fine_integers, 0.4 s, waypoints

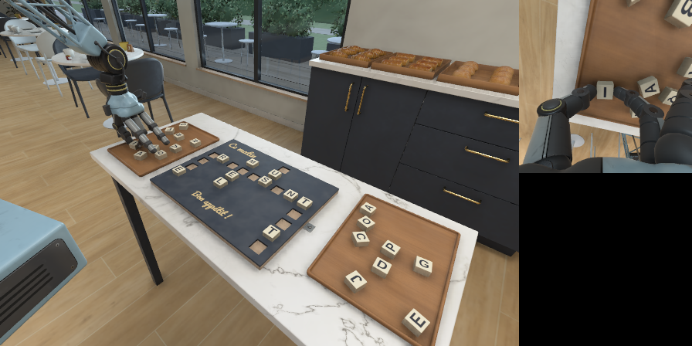R 663 305 33, 1 -1 -100, -10 -100 1, 28, tips 0 -27 176, 30 125 157, 0 24 178, -30 125 157. Camera 58 -404 485, 76 29 -58, 36 -93 1
66347,30455,3298,31298,-1559,167,2754,0,-2731,17563,3034,12473,15701,0,2353,17841,-3035,12461,15712

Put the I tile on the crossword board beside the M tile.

66379,30393,4131,31298,-1490,164,1243,0,-2657,17555,3034,12016,16058,0,2016,17809,-3034,12054,16069
